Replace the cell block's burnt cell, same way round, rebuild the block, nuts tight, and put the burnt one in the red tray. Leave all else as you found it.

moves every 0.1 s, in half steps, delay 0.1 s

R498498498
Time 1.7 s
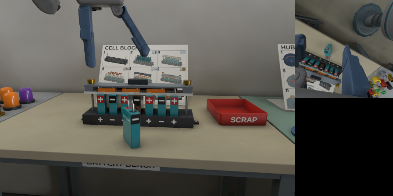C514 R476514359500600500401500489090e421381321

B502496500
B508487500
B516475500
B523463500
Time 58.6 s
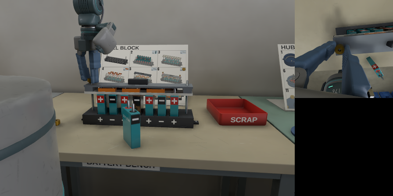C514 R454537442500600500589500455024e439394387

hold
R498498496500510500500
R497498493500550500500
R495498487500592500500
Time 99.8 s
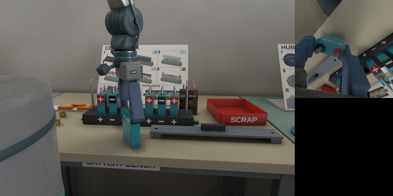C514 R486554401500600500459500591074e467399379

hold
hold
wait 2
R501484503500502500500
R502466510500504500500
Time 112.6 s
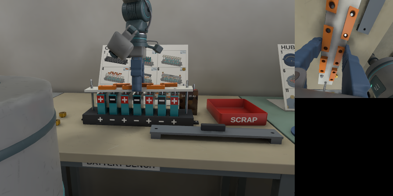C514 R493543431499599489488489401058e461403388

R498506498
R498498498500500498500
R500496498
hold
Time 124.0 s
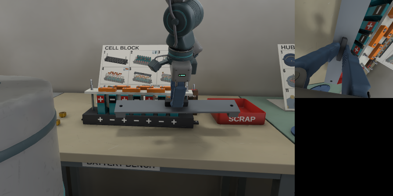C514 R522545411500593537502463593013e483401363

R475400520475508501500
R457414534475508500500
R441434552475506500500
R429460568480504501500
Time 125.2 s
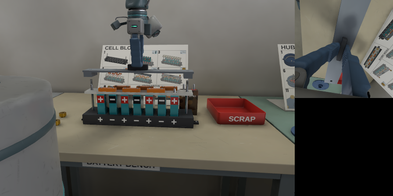C514 R493525440500600502512499599013e456394380

hold
hold
R500500498
R500504498
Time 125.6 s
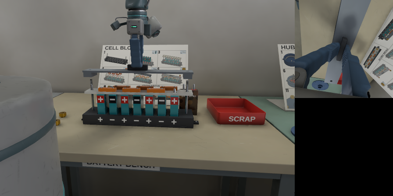C514 R493525440500600502512498599013e456394379

R500510498
R500518498
R500526498
R498530498
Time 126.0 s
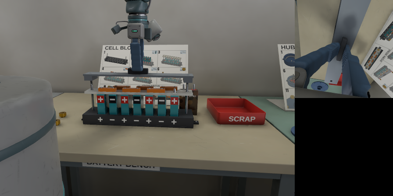C514 R494529440499600502512498599013e457395381

R498530498
R498528498
R500522498
R500514498
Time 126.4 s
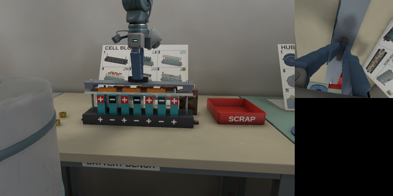C514 R494536440499600502512498599013e459399384

R498504498
hold
hold
hold
R500500498500500500515
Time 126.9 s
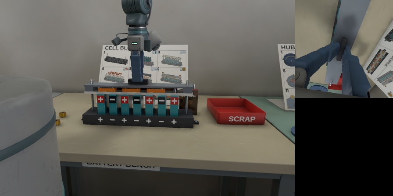C514 R494537440500600502512498599013e460400385

hold
R497500496
hold
R498488498
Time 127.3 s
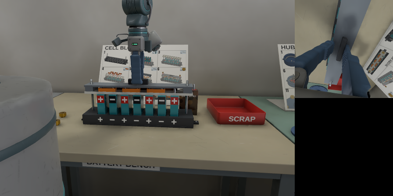C514 R494537440500600502513498599028e460400386

R498470500
R482452500
R451438496500498500500
R416446491498498500509
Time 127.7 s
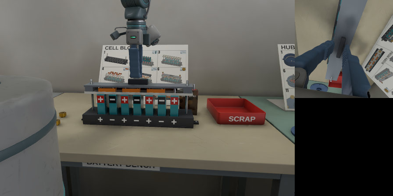C514 R491531440500600502512498599028e458397383

R390464488498498500500
R375486487498498500500
R372500487500498500500
R372510486500496502500
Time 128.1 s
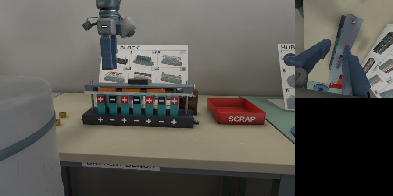C514 R468524438501600501511499599037e445389378

R374518486
R376532488498498502500
R382548489
R395568489498498502500
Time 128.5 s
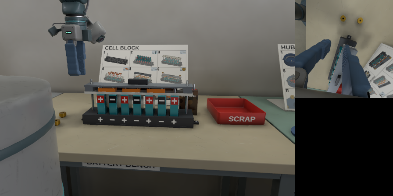C514 R441530436501600500509500600037e433387379

R411588489
R433604493500498502500
R458610495
R478596495
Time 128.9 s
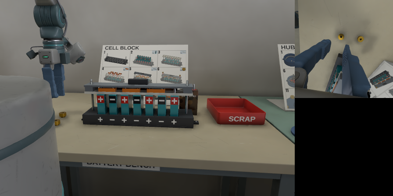C514 R424550435501600499508501600037e423396392

R490570497
R498538498
R500514498
hold
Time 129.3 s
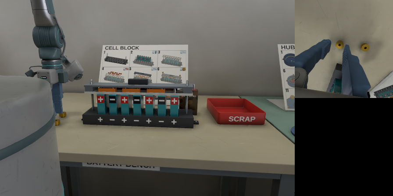C514 R422563434500600500508500600037e422407403

hold
hold
R500510500
R500520498500498500500
R500530498
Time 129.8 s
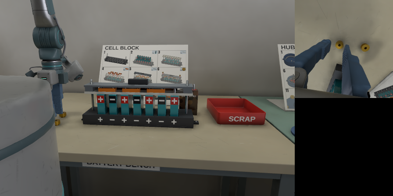C514 R422564434500600500508500600037e422408404

R500532498
R500526496
R500516494
hold
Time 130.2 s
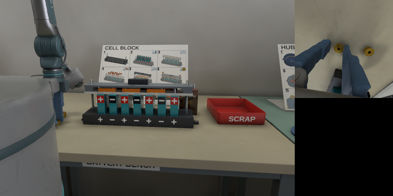C514 R422570434500600499507501600037e422414408

hold
hold
R500498498500500500463
hold
hold
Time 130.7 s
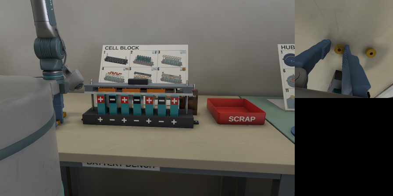C514 R422571434500600500507500600037e422414408

hold
hold
hold
hold
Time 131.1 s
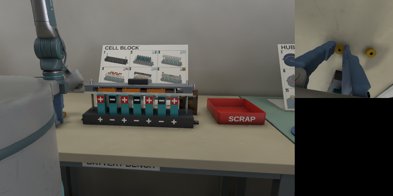C514 R422571434500600500507500600024e422414409

hold
R500480498
R500460498
R506428498500496500500
R514402497500492500500
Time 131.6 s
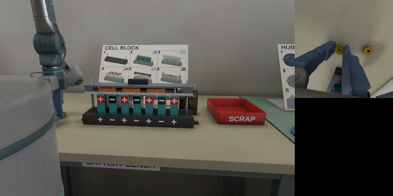C514 R422566434500600500506500600024e422411406

R528384499500486500500
R540384497500478500500
R560394498500466500500
R578406497498456500500
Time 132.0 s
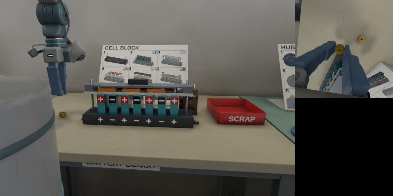C514 R429542434500600501493499600024e425395390

R597422499498448500500
R608440500498440498500
R616458499501434498500
R621472499501432498500
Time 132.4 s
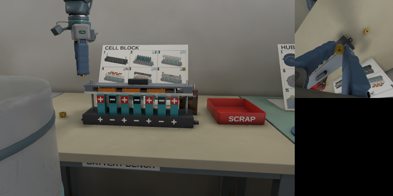C514 R450527434499600500454500589024e434387378

R625484498499432497500
R626490498500432497500
R626494497499430499500
R625494496499430498500
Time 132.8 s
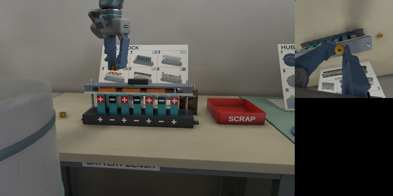C514 R477524433499600500417499555024e446388376

R624494499501430497500
R625494499501430497500
R626496498499430498500
R625498498500432498500
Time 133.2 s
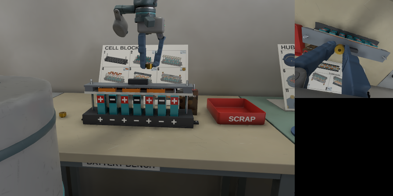C514 R503523433499600500400499506024e459393377

R618502498500434498500
R607506498500440498500
R577512497500456498500
R546514498501474498500
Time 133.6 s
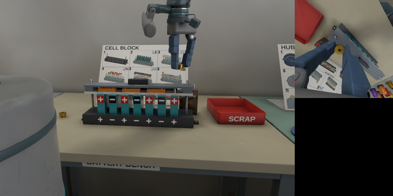C514 R528525433499600500408499461024e472402378

R518508499
R504502500501498498500
R498498499
hold
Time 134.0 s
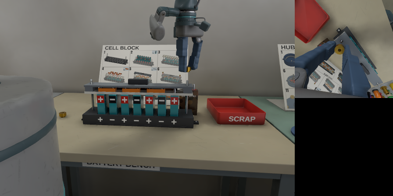C514 R532527433500600500411500454024e476405379

R497498496
R500506491
R501514485
R502520488
R500522496
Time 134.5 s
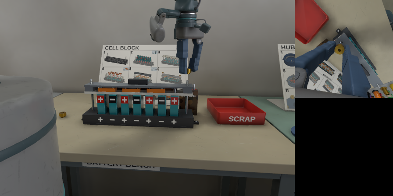C514 R532529432500600500411500454024e477406379

R498518499
R496514498
R497512496
R499514497
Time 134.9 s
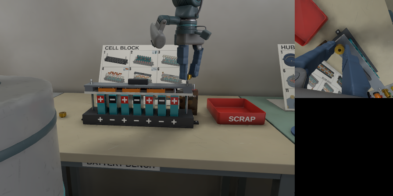C514 R532533431500600500411500454024e478408380

R499514497
R498510499
R497504496
hold
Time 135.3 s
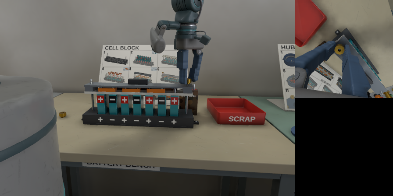C514 R532536431500600500411500454024e479410381

hold
R496500503500548500500
R496498507500596500500
R498498510500616500500
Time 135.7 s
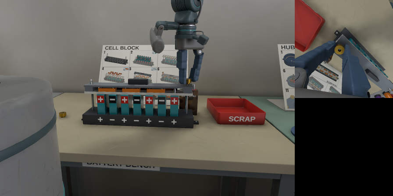C514 R532536432500600500403500476024e479410381

R501498510500618500500
R503498510500618500500
R505498509500618500500
R507498505502618499500
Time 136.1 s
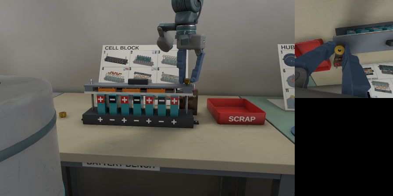C514 R533536435499600500420500560024e479411382

R510498505500618497500
R511498502498618499500
R511498500501618498500
R511498498500616498500
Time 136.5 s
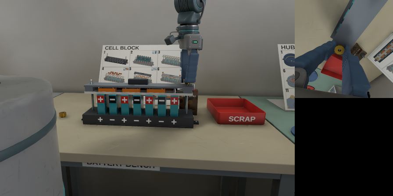C514 R535537436499600500495500600024e481413383

R510498495500616500500
R509498493499618498500
R509498491497618499500
R507498489498618501500
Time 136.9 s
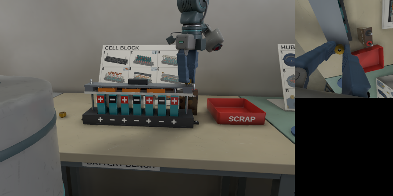C514 R537537435500600501573500568024e482413382

R504498488498618499500
R501498487498618499500
R499498487500614500500
R498498490500596500500
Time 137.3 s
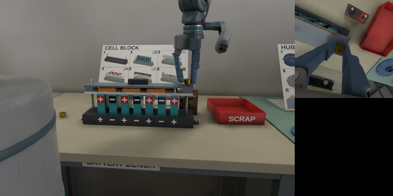C514 R538537432500600500599500487024e482413381

R496498493498572500513
R499498496498540501500
R499498498
hold
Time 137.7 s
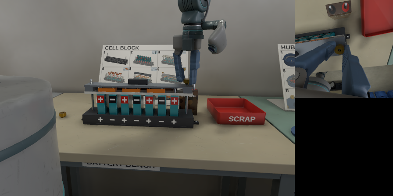C514 R538537431500600500584500446030e482412381

hold
hold
R498496497500492500500
R504496502500452500500
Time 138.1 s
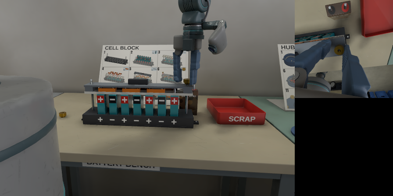C514 R538537431500600499585500447037e482412381

R509498507502408499500
R505498511503386501500
R499496513500382500500
R494496514500382500500
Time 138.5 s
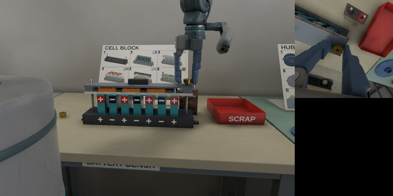C514 R539537433499600500599501511037e483414382

R490496514502382500500
R488496510503382499500
R485496506501382498500
R483496504500384500500
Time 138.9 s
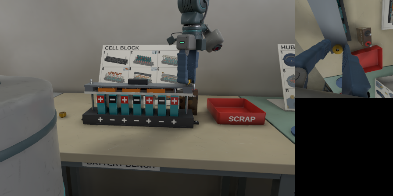C514 R537537436500600500555500584037e482414383

R483498502501384502500
R483498498502382501500
R484496494502382500500
R484496489500384500500
